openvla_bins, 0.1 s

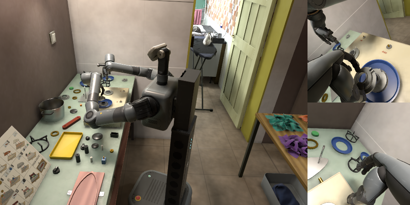R -399 -211 1902, -6 86 50, -36 -49 80, 66, tips 17 6 124, 27 88 125, 6 88 125, -13 40 66. L -405 -44 1694, -2 86 51, -25 49 -84, 15, tips 17 -24 108, 26 -66 110, 6 -45 63, -14 -43 56. Base. Camera 1762, 4 -87 -50

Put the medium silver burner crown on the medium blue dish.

128 128 128 128 128 128 175 128 128 128 128 128 128 128 128 128 128 128 128 132 131 131 130 126 125 0 128 128 128 128 128 128 128 128 128 128 128 128 128 128 128
